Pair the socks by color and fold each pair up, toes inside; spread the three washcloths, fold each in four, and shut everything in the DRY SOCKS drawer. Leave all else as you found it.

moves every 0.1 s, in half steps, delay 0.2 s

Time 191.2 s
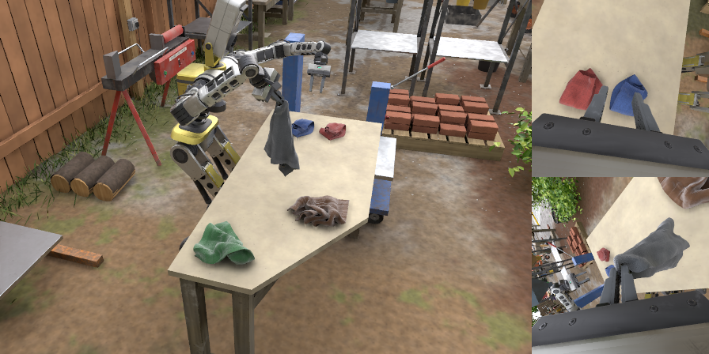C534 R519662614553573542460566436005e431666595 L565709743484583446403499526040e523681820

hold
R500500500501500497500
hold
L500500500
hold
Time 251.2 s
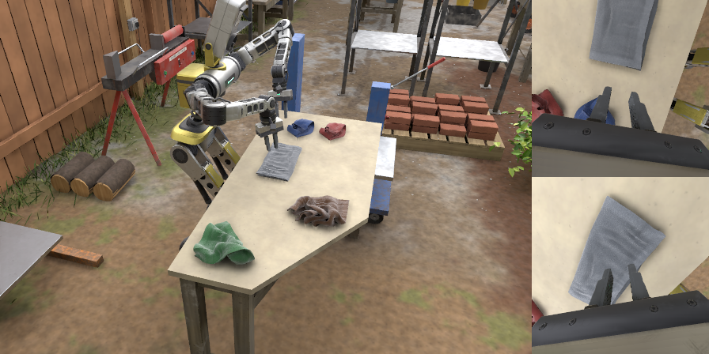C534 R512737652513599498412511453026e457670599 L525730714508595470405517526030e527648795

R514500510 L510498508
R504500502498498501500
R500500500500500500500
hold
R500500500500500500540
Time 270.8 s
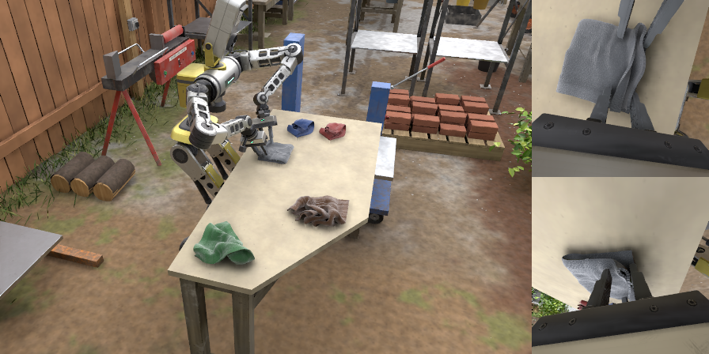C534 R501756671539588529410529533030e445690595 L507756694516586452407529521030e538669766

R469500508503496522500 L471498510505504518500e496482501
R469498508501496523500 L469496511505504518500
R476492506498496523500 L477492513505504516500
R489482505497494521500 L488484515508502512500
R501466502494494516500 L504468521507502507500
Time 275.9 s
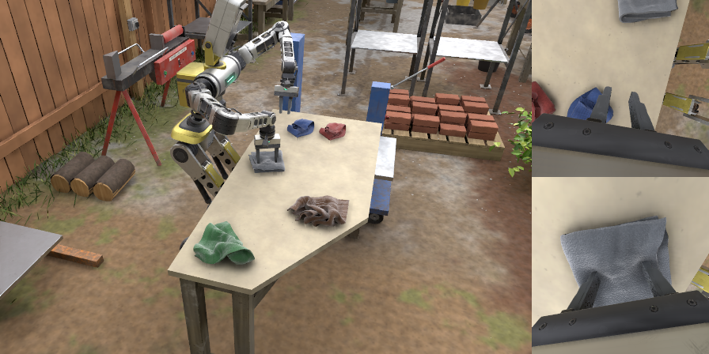C534 R505758657501600501401501484069e466680602 L527729723493594466404503528030e524654809

R476506442498472501500e444496480
R476506442498472501500e443498482
R474506443498472501500e441498483
R474506443498472501500
R474506443498472501500
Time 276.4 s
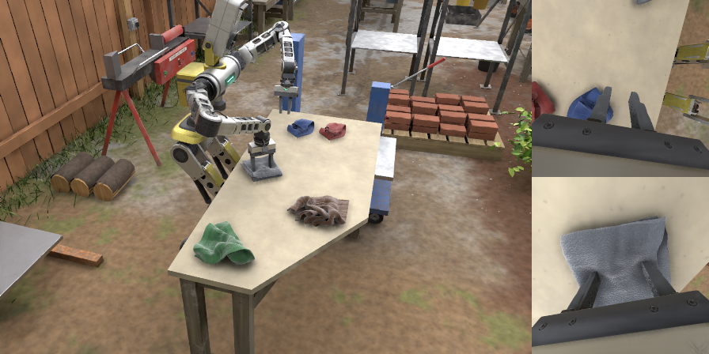C534 R499758642501600500408501460069e451679596 L527729723493594466404503528030e524654809

R474506443499472503500
R474506443499472503500
R474506443498472501500
R473506441498472501500
R473506441498472501500
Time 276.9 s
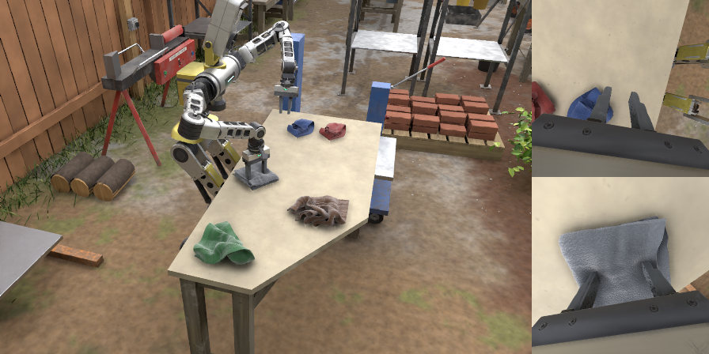C534 R493758628500600500422500438069e436680593 L527729723493594466404503528030e524654809

R474506443500472500500
R476506442500472500500
R474506443498472501500
R474506443499472503500
R474506443499472503500
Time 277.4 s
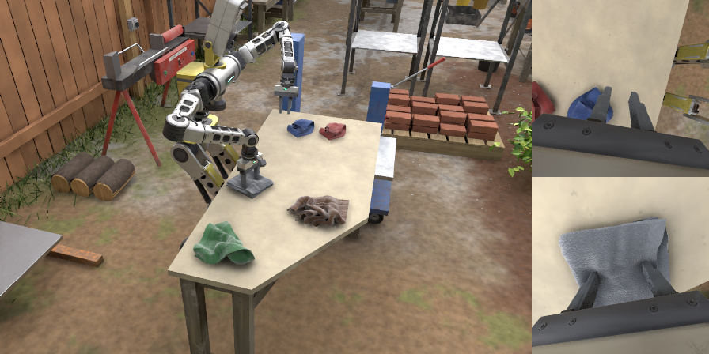C534 R487758614501600500440501420069e422682594 L527729723493594466404503528030e524654809

R474506443498472501500
R474506443500472500500
R476506444500472500500
R479506454498478501500
R485506467498484501500
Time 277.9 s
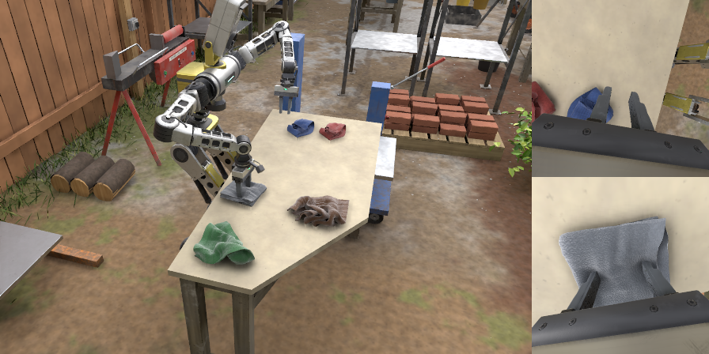C534 R481758599501600500462501407069e412684595 L527729723493594466404503528030e524654809

R490506480
hold
hold
hold
R497496499501500502493
R498484501
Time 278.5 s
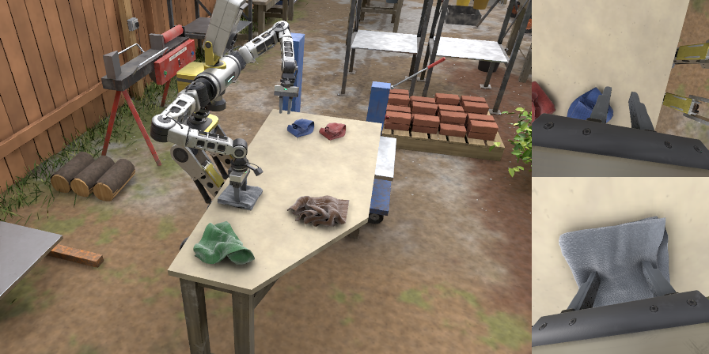C534 R479758594501600500471500404069e409684596 L527729723493594466404503528030e524654809

R498470501500500500493
R504456502499500498493
R513444498498502497493
R526438495498506494495
R544436490497508492500
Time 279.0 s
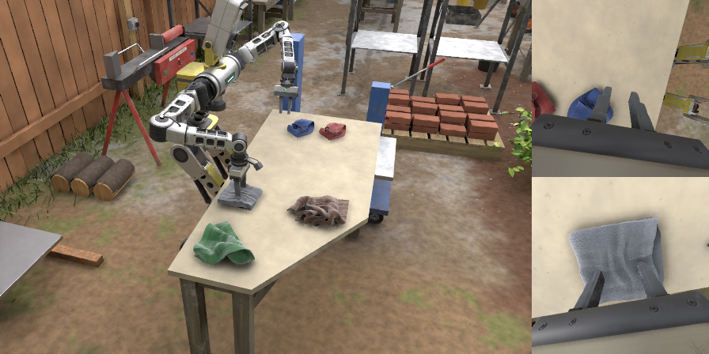C534 R479751594501600500471500404051e408684597 L527729723493594466404503528030e524654809

R561436487496510491500
R571444487496510491500
R575452487498508489500
R574464485498508489500e557476492 Le499500498
R574474485496510491500
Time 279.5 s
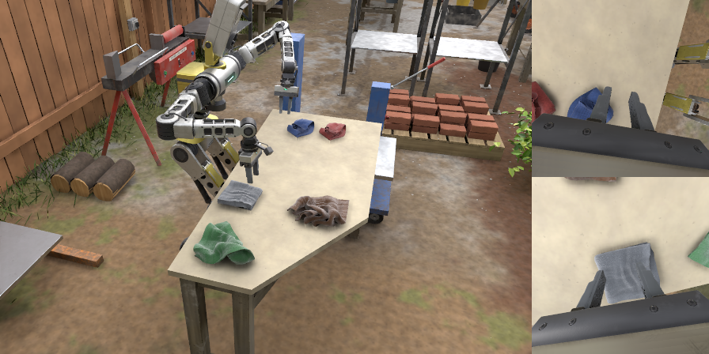C534 R494735591509600496464500407050e415681595 L527729723493594466404503528030e524654809

R575480487495510489500
R576484488495510489500
R579486486495510489500
R584486486497510488500
R588486485497510488500
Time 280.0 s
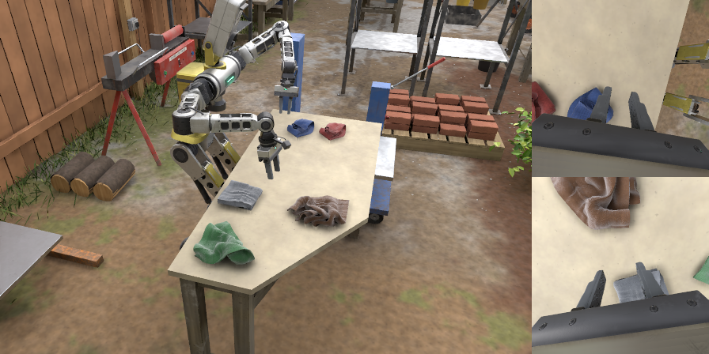C534 R514728587517598492455501410050e431676593 L527729723494594466404503528030e524654809

R591488486495510489500e574480514
R596490485495510489500
R597490484497510488500
R600492485497510488500
R600494485495510489500
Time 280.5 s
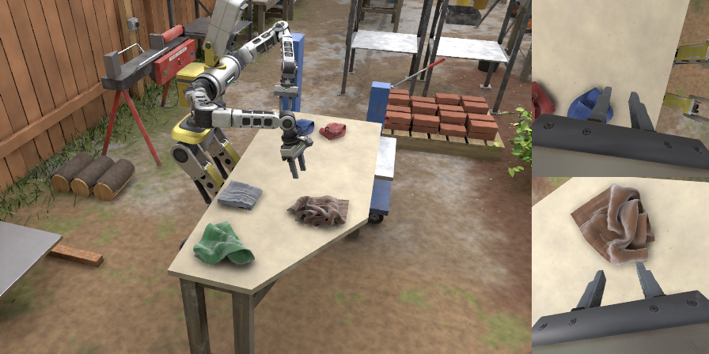C534 R539725583526596487447503415050e450671596 L527729723493594466404503528030e524654809

R583498488496508491500
R561500491497506492500
R532500494
R511500498
hold
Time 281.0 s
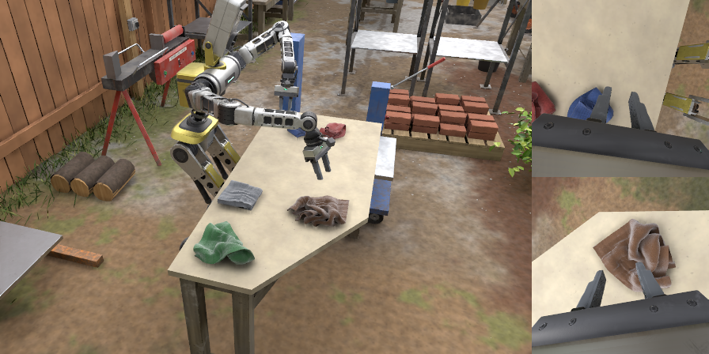C534 R560724580533593483441505419050e471672605 L527729723494594466404503528030e524654809

R500500500
hold
R503502501500500500493
R512514504496498498500
R527528509494498494500
R542546513491496489500
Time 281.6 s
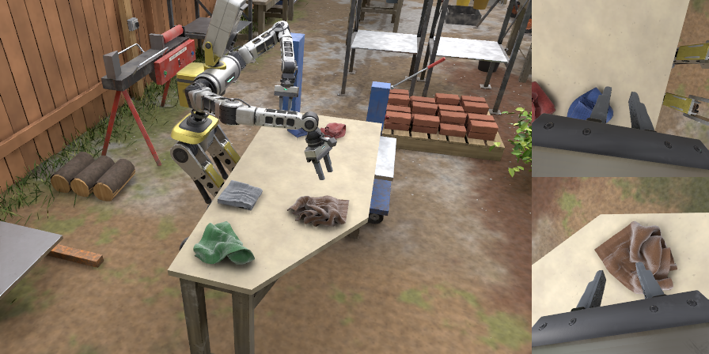C534 R561724580533593482442505419050e472672606 L527729723493594466404503528030e524654809

R552556514488496486500
R552558514487496484500
R549554513486494485494
R543550510486494485500
R536546508488496486500
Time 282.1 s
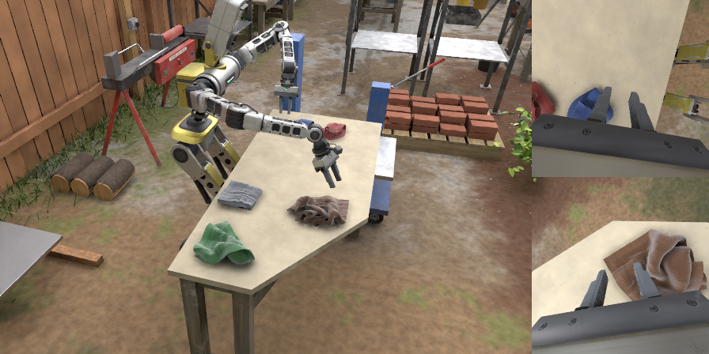C534 R573737584544586475445503417038e478679610 L527729723493594466404503528030e524654809

R528544503491496489500
R523540502492496491500
R519538500494498494500
R516536499497500495500
R514532500497498495500
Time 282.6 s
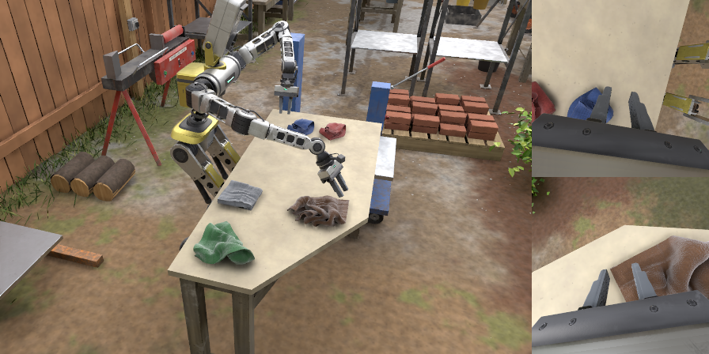C534 R581749585553579469449501414037e483687614 L527729723493594466404503528030e524654809

R510528501
R507522500
R503520498499500498500
R502520499
R502516499
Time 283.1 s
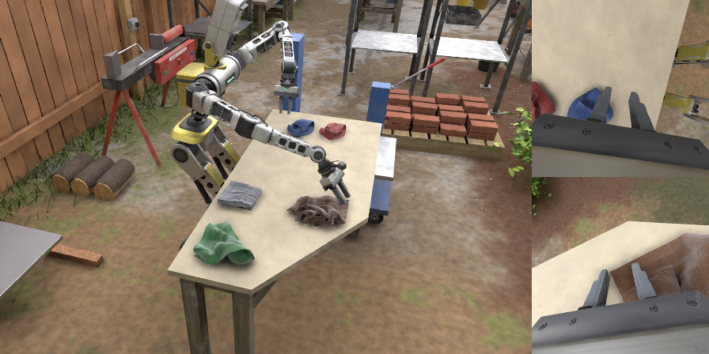C534 R584757585555577468449500414037e487693619 L527729723493594466404503528030e524654809

R503510501
R500508500
R500506500
R500506500
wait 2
R500506500501500502494
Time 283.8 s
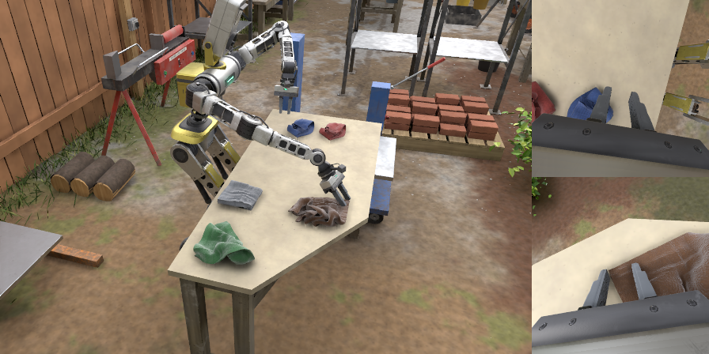C534 R585759585556576467449500414037e488695621 L527729723493594466404503528030e524654809

hold
R499506503500500500494
hold
R499506503503500501494
hold
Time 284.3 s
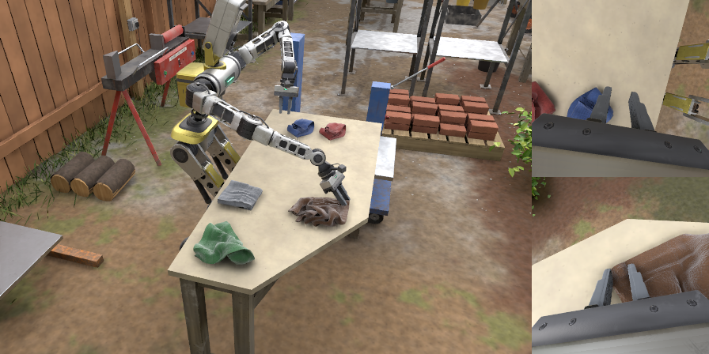C534 R585759585556576467449499414026e488695621 L527729723493594466404503528030e524654809

R499506503501500502494
hold
R501506504500500500495
hold
R499506503501498502497
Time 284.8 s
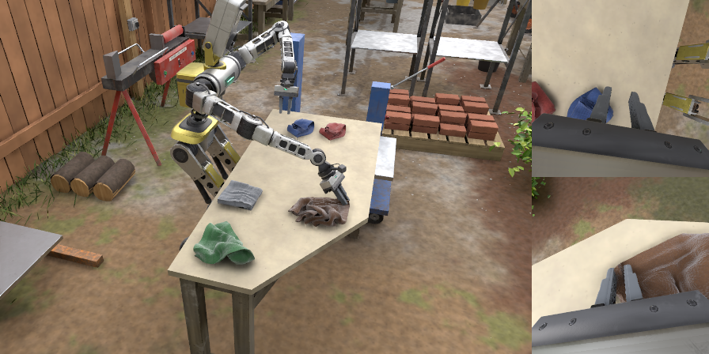C534 R585759584555576467449499414009e488695621 L527729723493594466404503528030e524654809

hold
R498506501503500501497
hold
hold
R499506503501500502504
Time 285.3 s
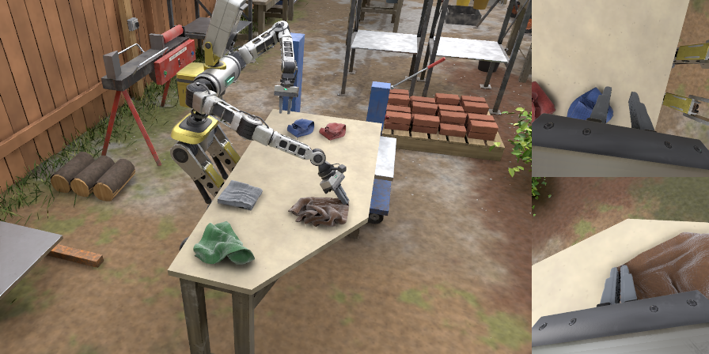C534 R585759585556576467449500414004e488695621 L527729723493594466404503528030e524654809

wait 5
R498506501
hold
hold
R497496502 L501500497498500501515
R492484503 L503498493496500501500
R488466503500500500500 L502496489492500503500
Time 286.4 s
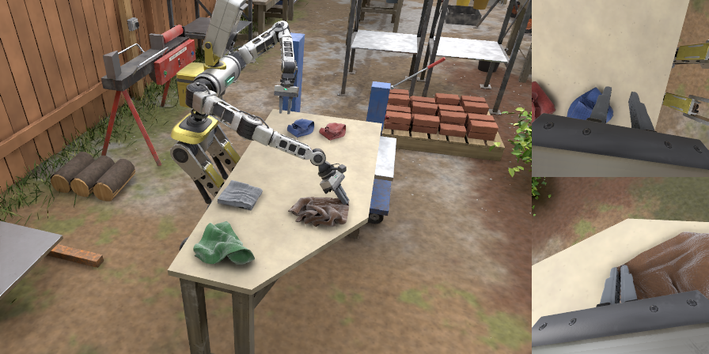C534 R585759585556576467449500414004e488696621 L527729723493594466404503528030e524654809

R484452501 L503496486491500504500
R482444502e475450469 L503496486491500504500
R481444503 L503496483489502502500
R478440507507502500500 L502494482488502503500
R477436508513506501500 L503494479486500504500
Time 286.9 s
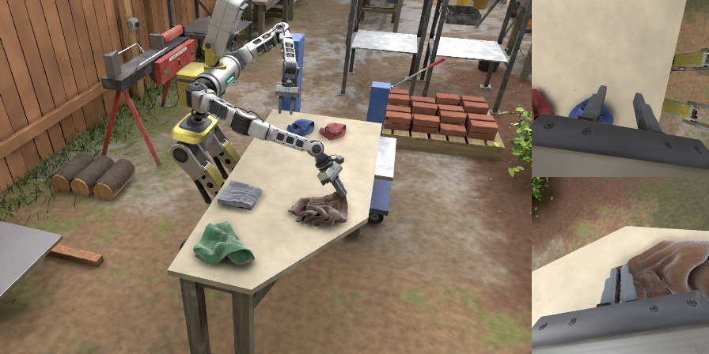C534 R581748586556576467449500414004e483687614 L528728719491591459404503528045e525656810

R475430509517506501500 L504492476484500505500
R474426512517506501500 L505492475484500505500
R473424513518508502500 L504492473484500505500
R471422514520508501500 L504492473482500505500
R469422515519508500500 L506490472482500505500
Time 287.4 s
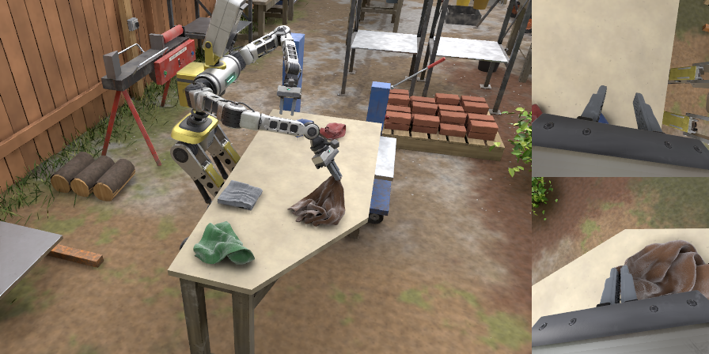C534 R574730588554580474445510417004e474676607 L529726713487584448404502528045e526660811

R468422516519508500500 L506490472484500505500
R467424519520508501500 L503492472484500505500
R466428517520508501500 L505492471482500505500
R465428520523510502500 L506490472482500505500
R464428521527510501500 L506490472483500507500
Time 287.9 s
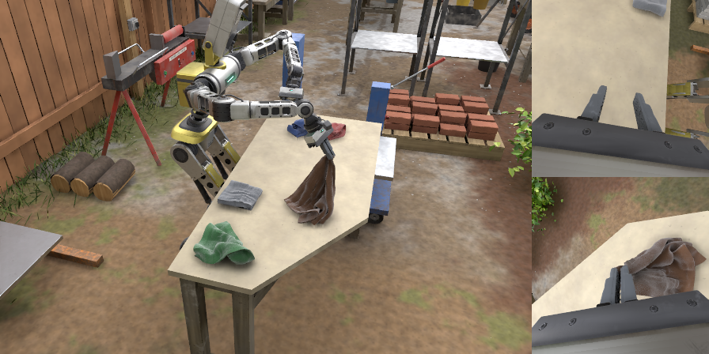C534 R565709592552584485439524425004e466668603 L530724706483574435404502528045e528665811

R463428524529510500500e473474496 L506490470481500508500
R460430526529512500500 L505492471480502506500
R458430527527512501500 L505490471480500506500e507524493
R458430530527512501500 L505490471482500505500
R456434528530512502500 L506490470482500505500
